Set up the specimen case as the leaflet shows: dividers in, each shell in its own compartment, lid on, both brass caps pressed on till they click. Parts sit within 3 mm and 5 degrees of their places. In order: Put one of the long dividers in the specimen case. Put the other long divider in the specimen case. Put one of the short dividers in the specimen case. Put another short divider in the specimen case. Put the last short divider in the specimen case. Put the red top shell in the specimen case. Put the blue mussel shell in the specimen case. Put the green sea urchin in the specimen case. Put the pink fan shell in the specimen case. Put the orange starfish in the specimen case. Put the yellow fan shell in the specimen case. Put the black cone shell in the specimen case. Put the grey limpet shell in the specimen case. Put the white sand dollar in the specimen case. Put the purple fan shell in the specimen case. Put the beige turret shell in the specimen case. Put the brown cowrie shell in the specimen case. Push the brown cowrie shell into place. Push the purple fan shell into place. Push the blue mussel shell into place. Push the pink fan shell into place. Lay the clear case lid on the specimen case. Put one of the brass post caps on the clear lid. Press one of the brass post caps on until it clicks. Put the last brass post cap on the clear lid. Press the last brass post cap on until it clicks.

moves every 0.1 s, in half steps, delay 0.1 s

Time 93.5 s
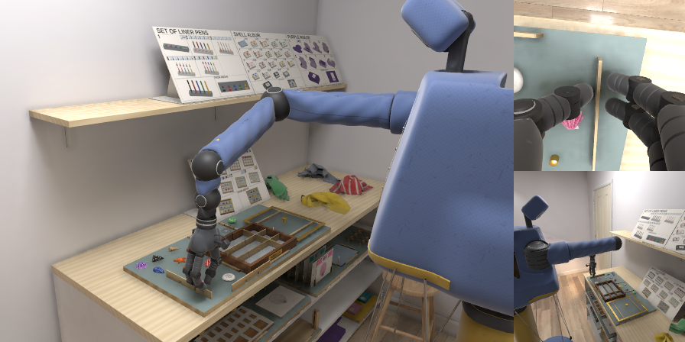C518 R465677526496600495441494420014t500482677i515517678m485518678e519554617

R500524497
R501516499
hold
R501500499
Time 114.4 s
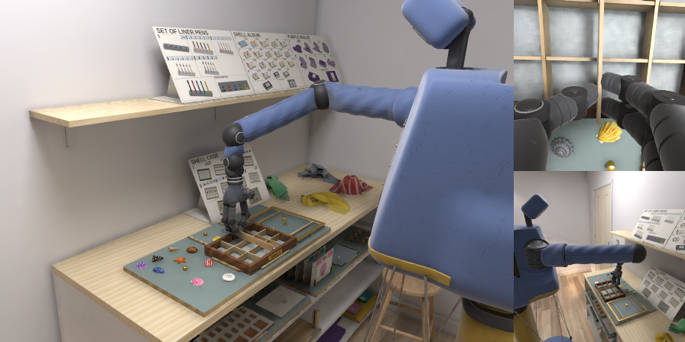C518 R488673609509599486436495423000t500489677i515510678m485510678e567551672

R500496497499500496500
R499494499496500493500
R497500500e484474490
R499506501e486466489
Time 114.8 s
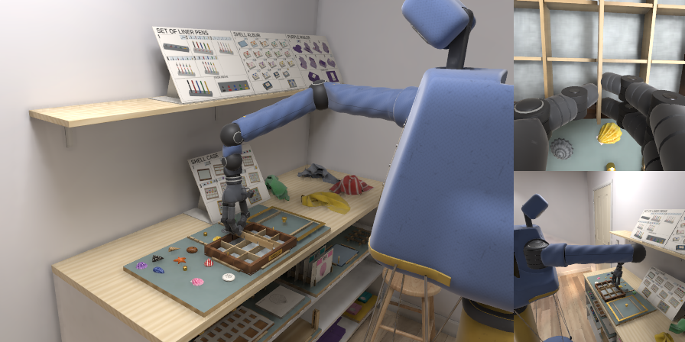C518 R488673609512598484436495424000t500489677i515510678m485510678e566551671

hold
hold
hold
R500500497
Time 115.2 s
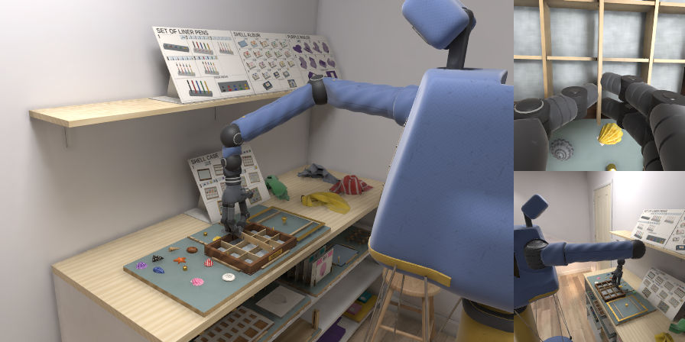C518 R488674610512598484436496424000t500489677i515510678m485510677e565546670

hold
R503500494
R504498493501500501500
hold
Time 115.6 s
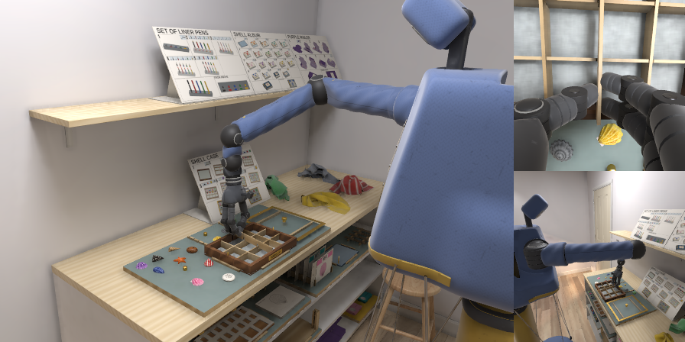C518 R488674610512598484436495424000t500489677i515510679m485510677e565546670

hold
R504498496501498501500
R506500494
R503504494
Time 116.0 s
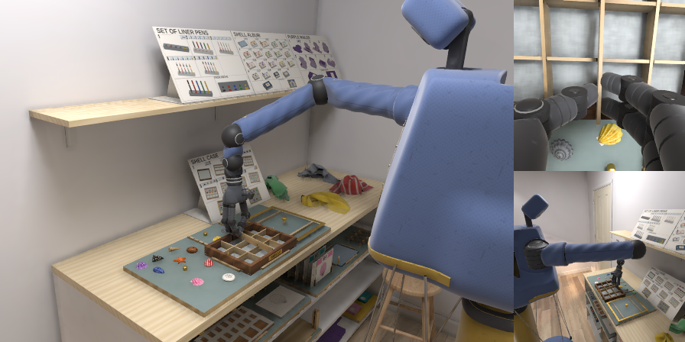C518 R488674609510598486436495423000t500489677i515510679m485510677e565546670

R503506494
R503508494t500512495i500488494m500492498
R504512496
hold
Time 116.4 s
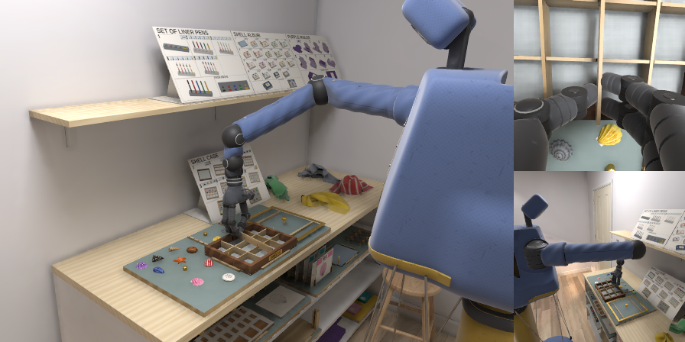C518 R488674609510598486436495423000t500489677i515509678m485510677e565546670

hold
hold
R501502496499500499500
R500498497497500494500
R501494496497498494500
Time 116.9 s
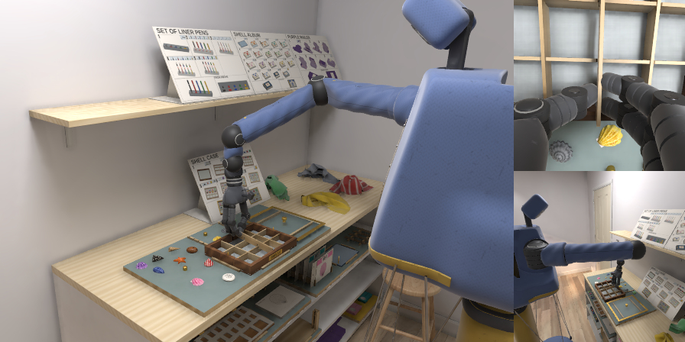C518 R488674609511598485436495423000t500489677i515509678m485510678e565546670

R503490494
hold
hold
hold
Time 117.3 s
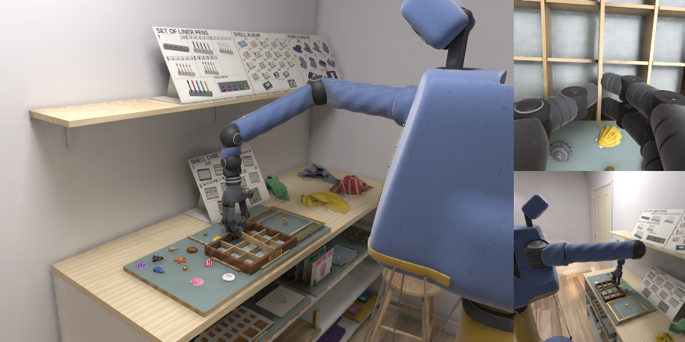C518 R488674609513598484437496423000t500489677i515510678m485510678e565546670

hold
R503498497499500496500
R503498497497500494500
hold
hold
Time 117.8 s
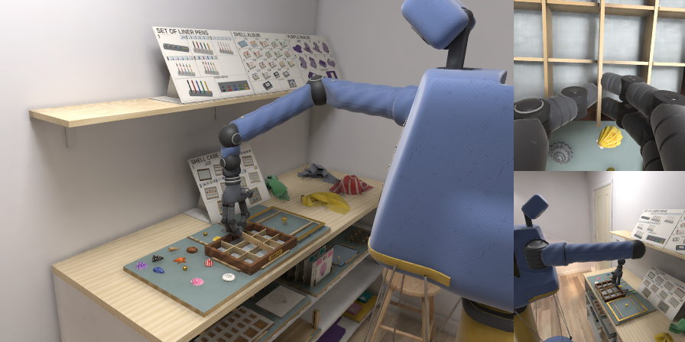C518 R488673609515597483436496423000t500489677i515510678m485510678e564546669

R501496499497500494500
R499494499496500493500
R500498497
R501504496497498497500m500491496
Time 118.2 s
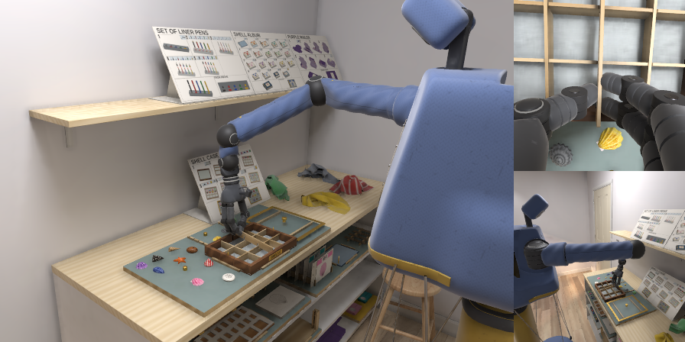C518 R488673609517597481436496423000t500489677i515510678m485510678e563546668

hold
hold
hold
R504502496499502496500
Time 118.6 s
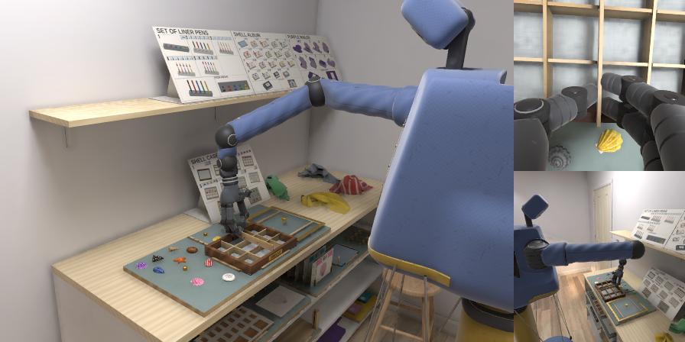C518 R488674609519596480437496423000t500489677i515510678m485510678e562547668

R504506496496502493500i500489496
R504508496496502493500
R504512496
R504514496500500497500
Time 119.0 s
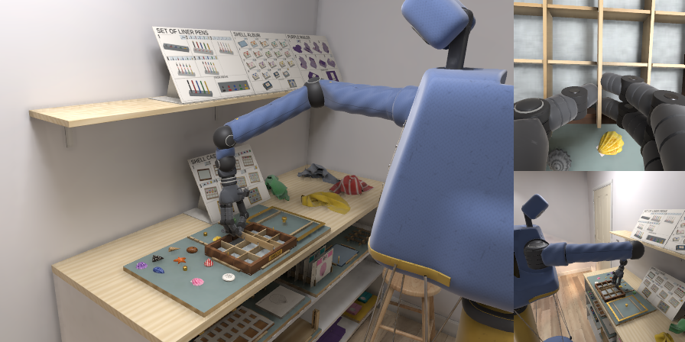C518 R488674609522595477436496424000t500489677i515509678m485510678e561548667

R504516496
hold
hold
hold
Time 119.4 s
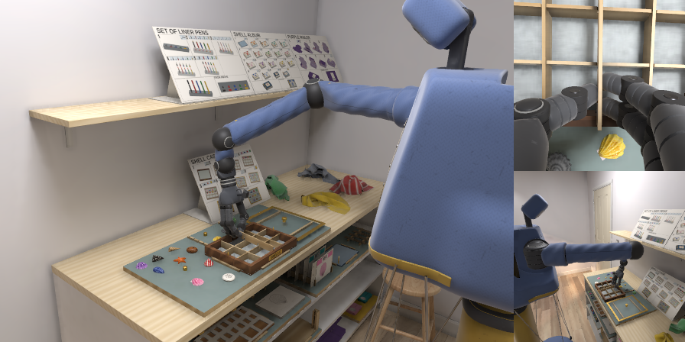C518 R488676609523595477436497424000t500489677i515509678m485510678e560549667

R503502497499500499500
R501498499496500496500
R501494499494502494500e490494493
R500490497496502493500e486484489
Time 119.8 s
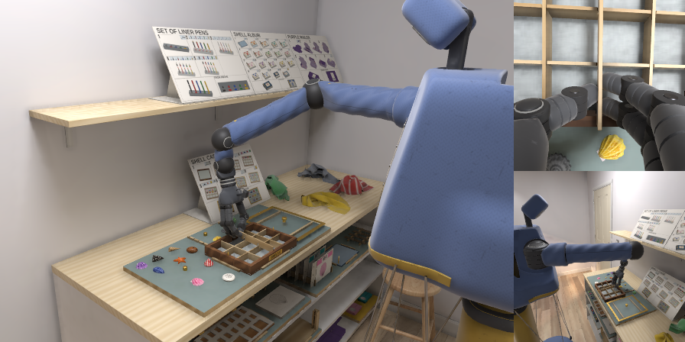C518 R488675609524594475436497424000t500489677i515510678m485510678e560549666

R503490494e486482492
R507496493e491488495
R506492494e496490499
Re497504500
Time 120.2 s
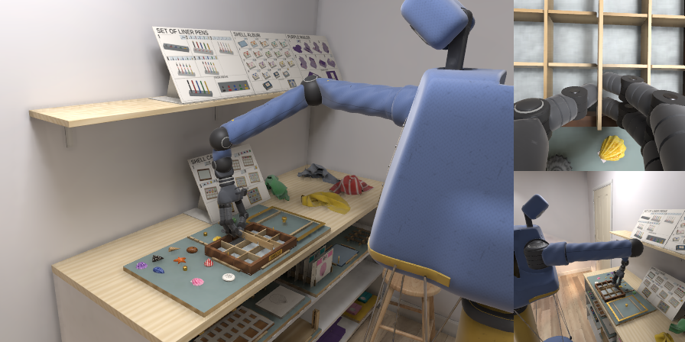C518 R488674609526593473435497424000t500489677i515510678m485510678e558545665

hold
hold
R501498496
R500498497
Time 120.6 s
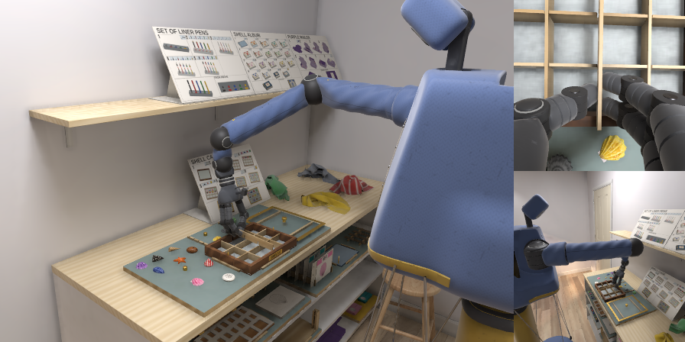C518 R488674609526593473435497424000t500489677i515510678m485510678e558545665

R499496499497498497500
R499494499494498494500
R499496499496500496500
hold
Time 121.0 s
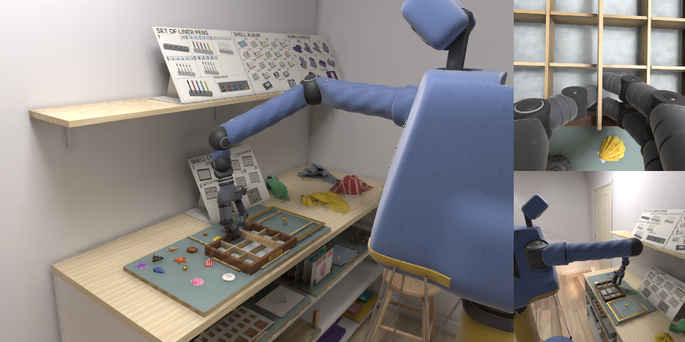C518 R488674609528592472435497424000t500489677i515510678m485510678e557545664

R504498496
R507498493
R507498493
hold
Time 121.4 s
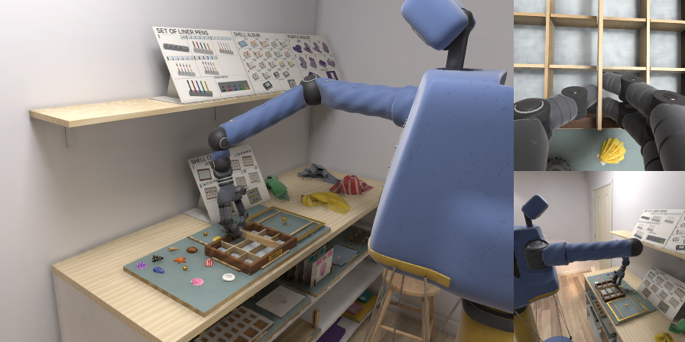C518 R489674609529591471435496424000t500489677i515510678m485510678e557546664

hold
hold
R500500497
R500504497501500501500
R501504499
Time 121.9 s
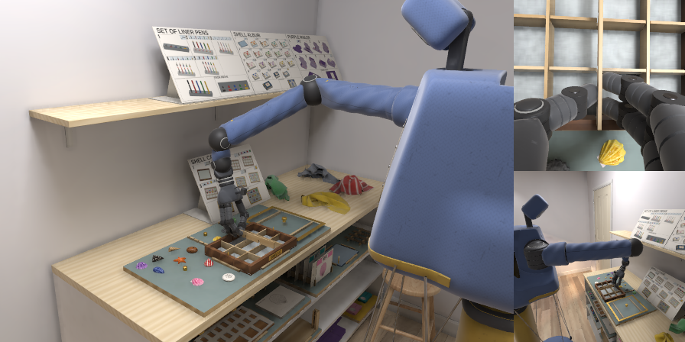C518 R489674609529591471435496424000t500489677i515510678m485510678e557546664

R501504499
R500504497
R500504497
hold
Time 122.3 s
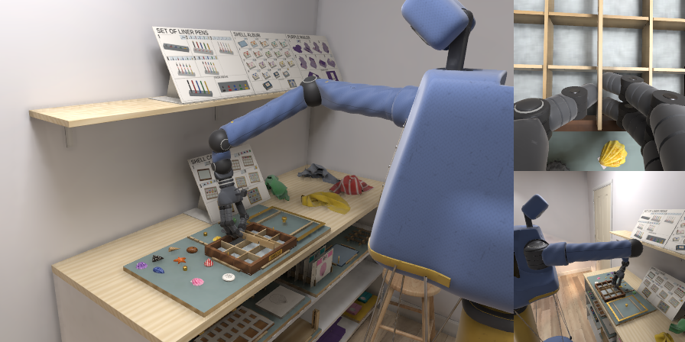C518 R489676609528591471435496424000t500489677i515510678m485511678e557547664

hold
R501498496
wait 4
R501498499501502501500
hold
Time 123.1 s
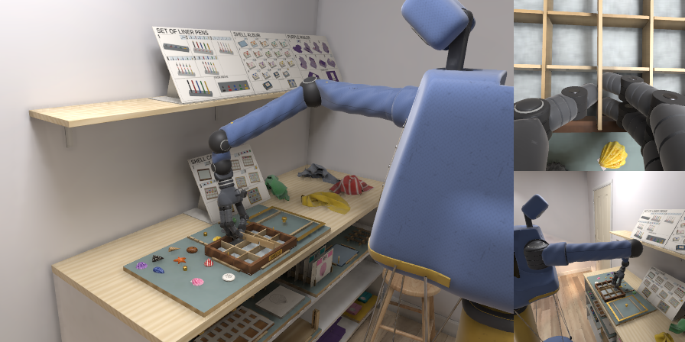C518 R489676609529591471435496424000t500489677i515509678m485511678e557547664

R500496497500502500500
R500496497500502500500
Ri500490496m500490496
hold
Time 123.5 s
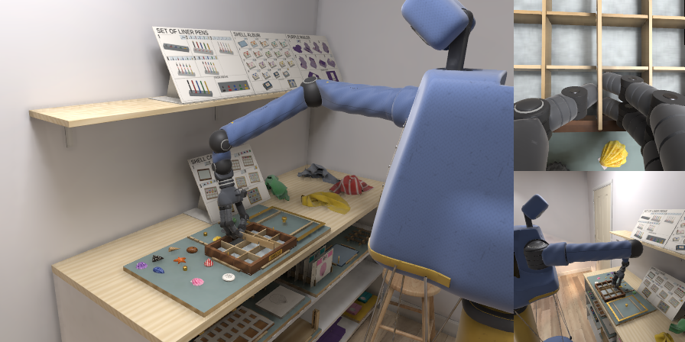C518 R489676609528592471434496425000t500489677i515509678m485511678e558547665

hold
R500498497500502500500
hold
R501498496500502500500
R503498497500504500500
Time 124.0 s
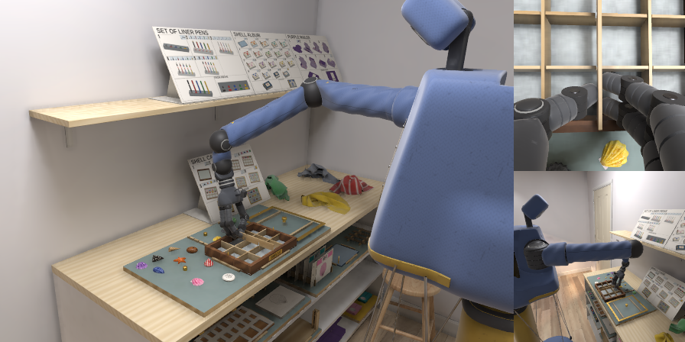C518 R489676609528592471433496426000t500489677i515509678m485511678e558548665

hold
hold
hold
R500500497501498501500
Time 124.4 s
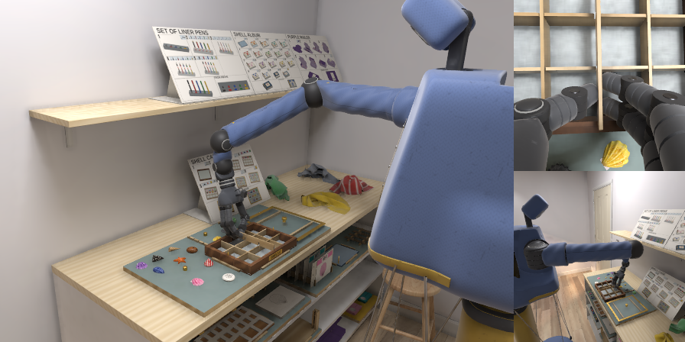C518 R489676609527591470432496427000t500489677i515509678m485511678e559548665

R500504497
R500506497500498503500e496500499
R500506497
hold
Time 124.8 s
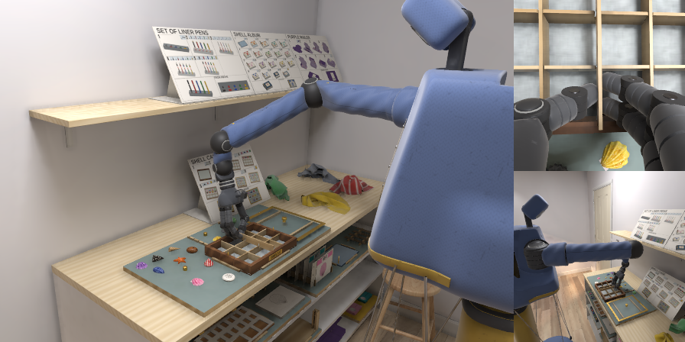C518 R489677609526592471433496426000t500489677i515509678m485511678e558548665

hold
hold
hold
R501500496504500507500t500510495i500491496m500491496
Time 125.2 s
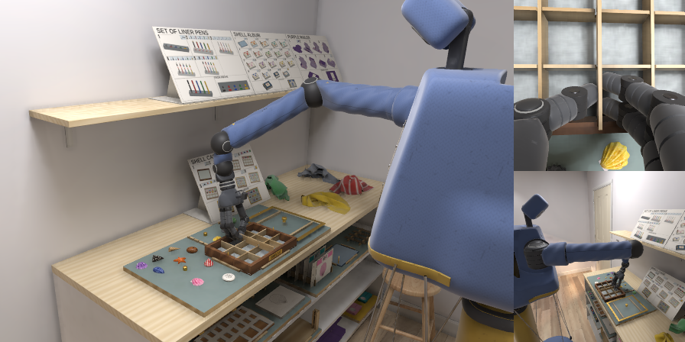C518 R489678609526592471433495426000t500489677i515509678m485511678e558548665

R503502494509498511500t500508496i500493497m500492496
R504502496512498514500t500507497i500494498m500494497
R503502497512500514500t500506498i500496498m500495498
R504504496512500514500t500505498m500496498
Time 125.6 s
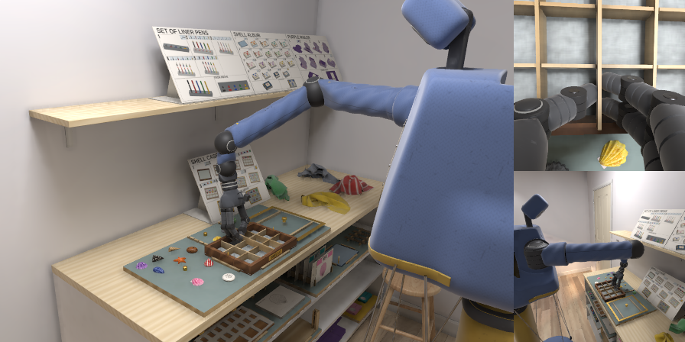C518 R489679609520595476434495425000t500488677i515509678m485510678e561547667

R503504494512498514500i500497498
R503504494512498514500t500504498i500497499
R504502496510498513500m500496499
R503502497510498513500i500498500m500497499
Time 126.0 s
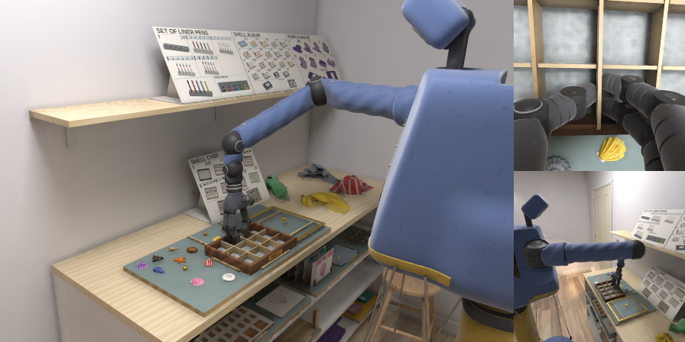C518 R489680608511598484436495424000t500487677i515510678m485510678e564546669

R501504496510500513500t500504499
R503504494509500511500
R501504496506498508500i500497499
R501502496504498504500
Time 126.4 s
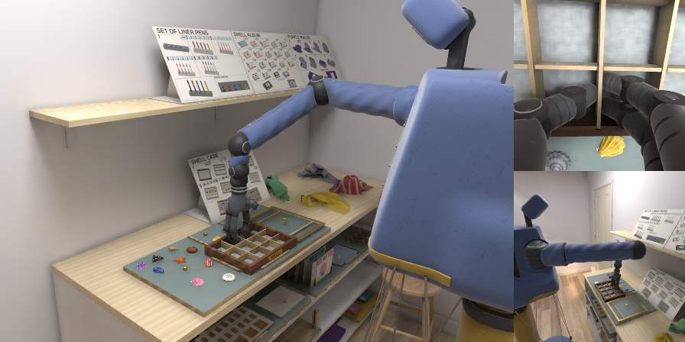C518 R489682608502600491437494423000t500488677i515510678m485511678e566546671

hold
hold
R500498497
R501494499
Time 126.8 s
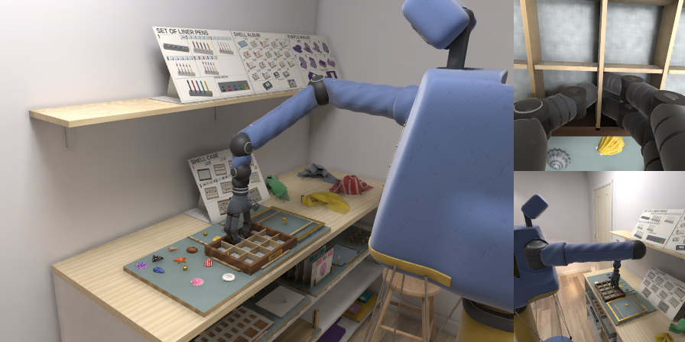C518 R489682608501600493437495422000t500488677i515510678m485511678e566546671

hold
hold
hold
Rt500502499i500499499m500499499
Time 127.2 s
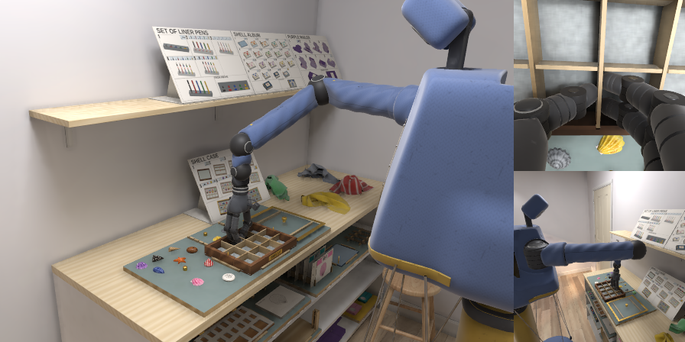C518 R489681608501600493437495422001t500487677i515510678m485511678e566546671

R500498497t500500499i500499500m500499500
Rt500498500i500502500m500502500
Rt500497500i500503500m500503500
Rt500496500i500504500m500504500
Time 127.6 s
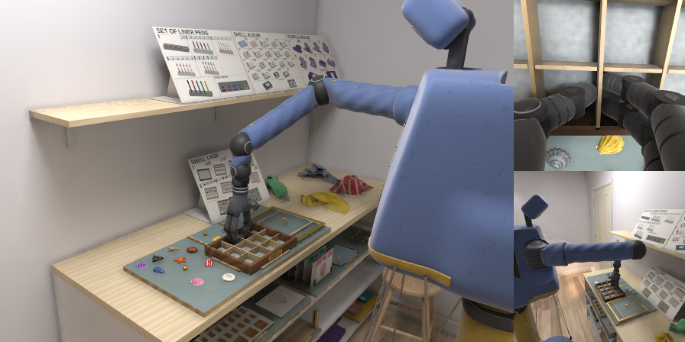C518 R489681608501600493437495422003t500486677i515511679m485512678e566546671

Rt500494500i500507500m500506500
Rt500496500
Ri500504500
Ri500501500
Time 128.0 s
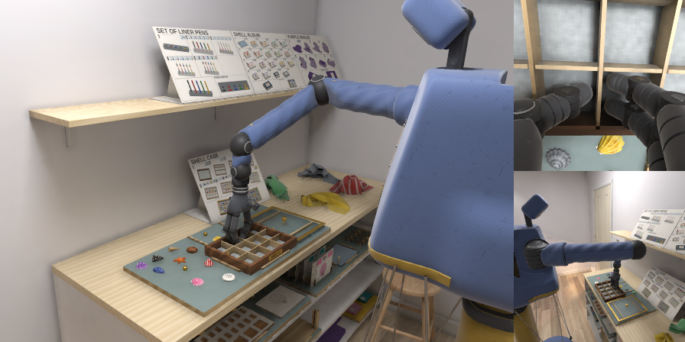C518 R489681608501600493437495422014t500481677i515518678m485517678e566546671

hold
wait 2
R500484497t500494500i500505500m500505500e500488500
R500468497
R501448496m500505500
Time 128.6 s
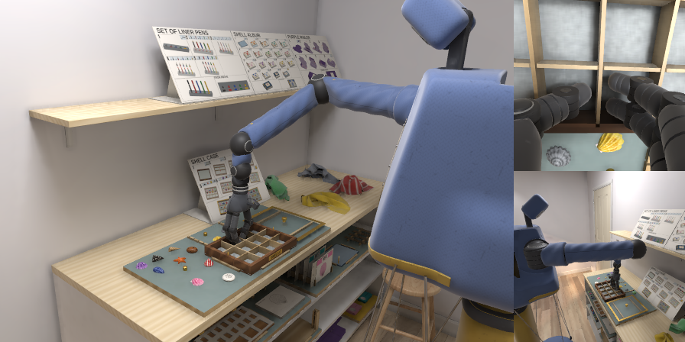C518 R489679608500600493437494422020t500478677i515520678m485520678e566545671

R498438490500494500500
R477450461503466500500
R455474429506436500500e421470441
R438490406506418500500e395466413
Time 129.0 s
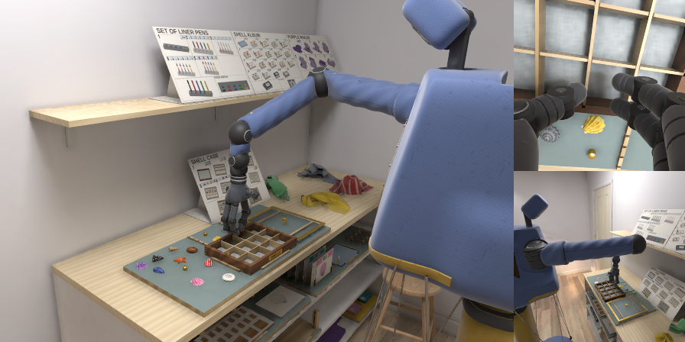C518 R486669603501600494452495413026t500475677i515523679m485524678e564538669

R435496398507410501500
R436498397507406504500
R437498401504408507500e418478407
R447506413503420506500
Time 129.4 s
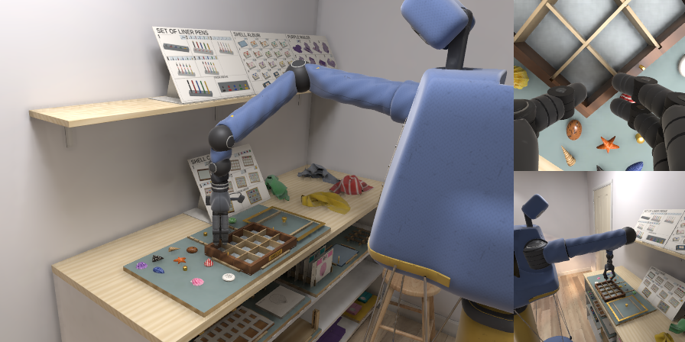C518 R472669582502600499517499401026t500475677i515523679m485524678e543531649

R461514434501438504500
R477520461500464503500
R493524487
R501516499
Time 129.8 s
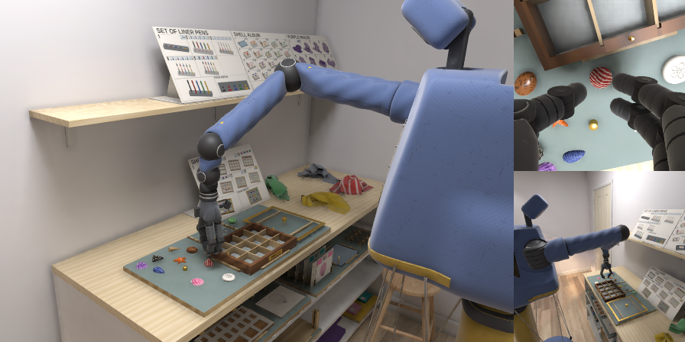C518 R464673571500600500553500415026t500475677i515523679m485524678e531530635

hold
hold
hold
R499502496501486501500
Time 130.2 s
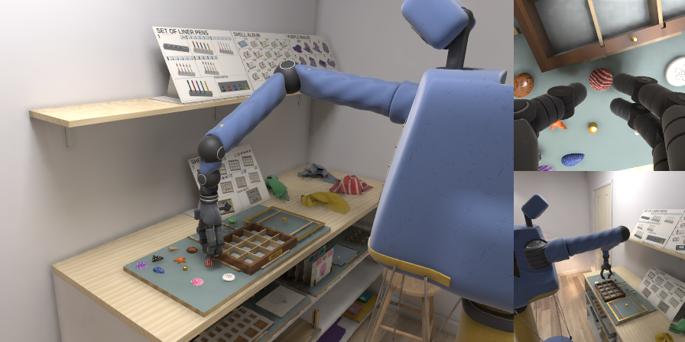C518 R464674571500600500553500415026t500475677i515523679m485524678e531531635

R499510496501472501500
R500526497500474500500e490510487
R500540497500484500500
R500536497
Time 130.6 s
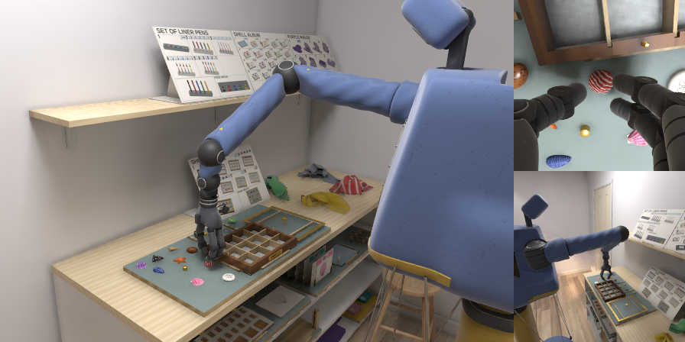C518 R464679571500600500565500424026t500475677i515523679m485524678e530531633

R501524496
hold
R503500497
hold
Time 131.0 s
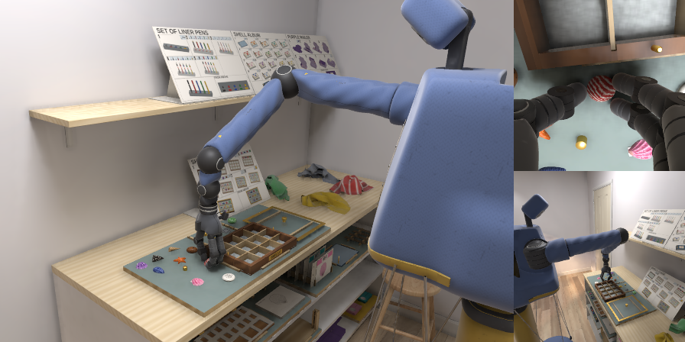C518 R464683571500600500566500425026t500475677i515523678m485524678e529535632

hold
Rt500505500i500495500m500496500
Rt500506500i500494500m500495500
R500498497t500506500i500494500m500495500
Rt500506500i500494500m500495500
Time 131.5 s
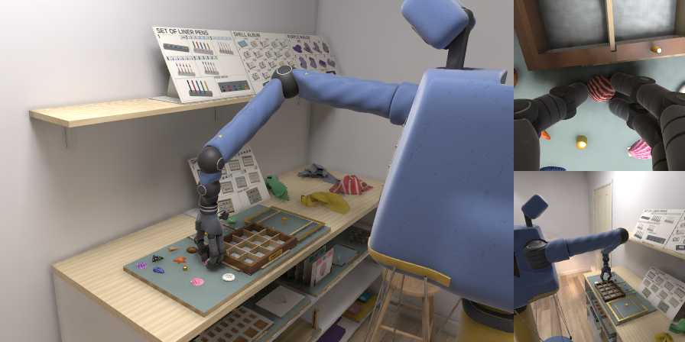C518 R464683571500600500566500425020t500478677i515520679m485521678e529535632

Rt500502499i500498499m500498500
Rt500504498i500496498m500498499
Rt500506497i500494497m500498498
Rm500498499
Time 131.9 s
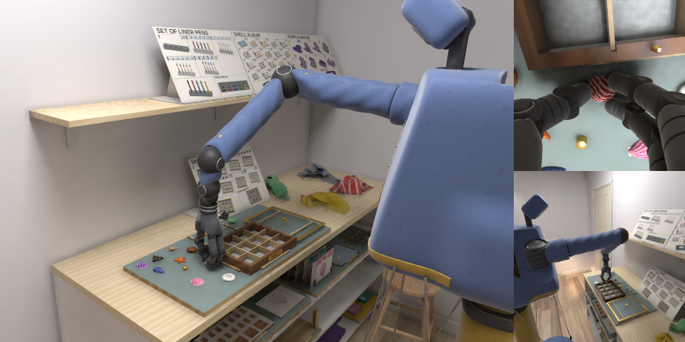C518 R464683571500600500566500425015t500480677i515518678m485517678e529535632

Rt500504499i500495499
hold
hold
R500492497
R500484497
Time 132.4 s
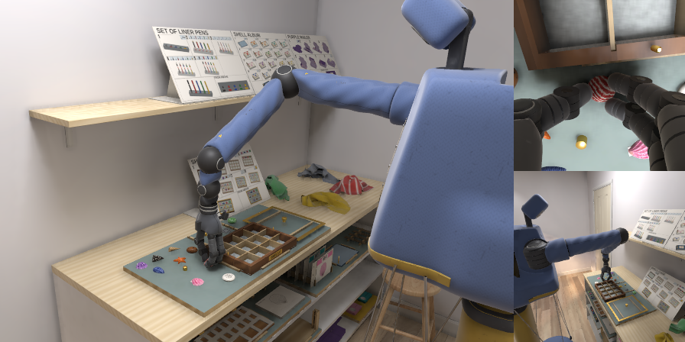C518 R464683571500600500566500425015t500481677i515518679m485518678e529535632

R501470499
R504456501
R513450515500498500500
R525456535500496500500
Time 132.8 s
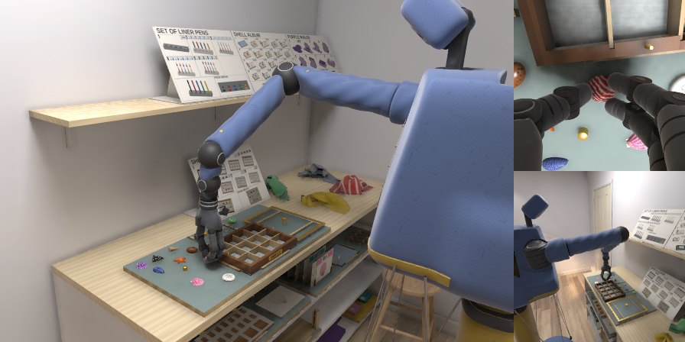C518 R464678571499600500566501425015t500481677i515518679m485518678e530531634

R542472560501492499500
R554488580501490499500
R561498589499490499500e565488568
R563498591499490499500e569486567
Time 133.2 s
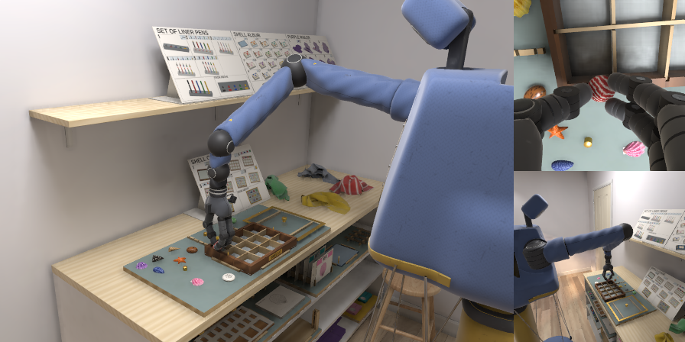C518 R472672583499600501570501429015t500481677i515518679m485518678e539526644

R562496588501490499500e569488564
R558494587501490499500e566486558
R555498581501490499500e566502558
R548500568500492500500e569526561
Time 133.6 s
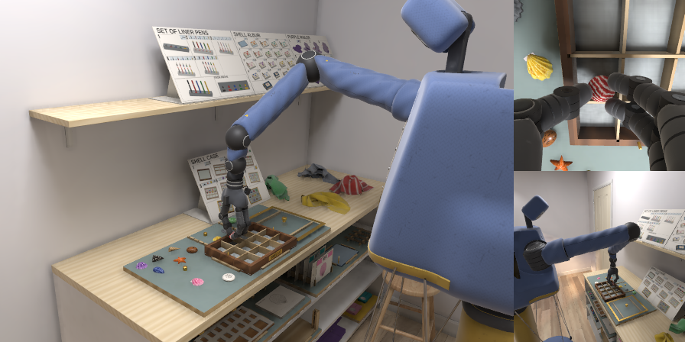C518 R486672603499600500576500434015t500481677i515518679m485518678e555522658

R535506547500494500500e550534546
R520510525
R506504508
hold
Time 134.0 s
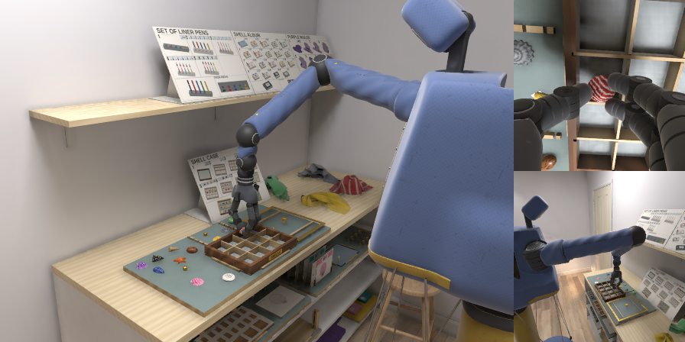C518 R493673614499600499579500438015t500481677i515518679m485518678e566526668

hold
hold
hold
R501498499
